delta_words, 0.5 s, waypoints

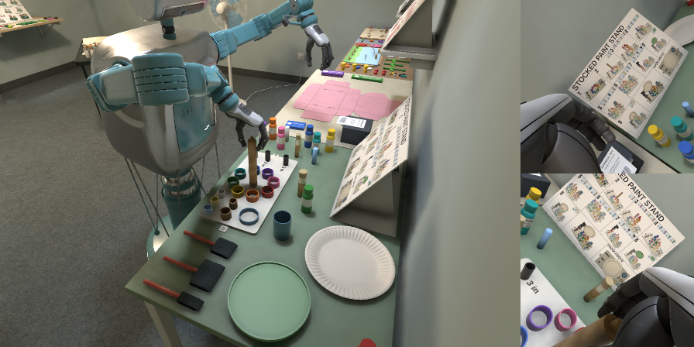R -32 482 785, 0 100 -1, 96 0 -26, 34, tips 15 22 124, 21 71 126, 4 71 125. L 211 347 1135, 0 100 0, -72 0 69, 43, tips 15 -18 124, 21 -76 126, 4 -77 125. Base. Camera 1419, -1 61 79, 100 1 0

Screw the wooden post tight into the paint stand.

R left 1 near 2 ccw 53 open 1t500499500i500500500m500500500 L right 0 tipaway 0t500500500i500500500m500500500
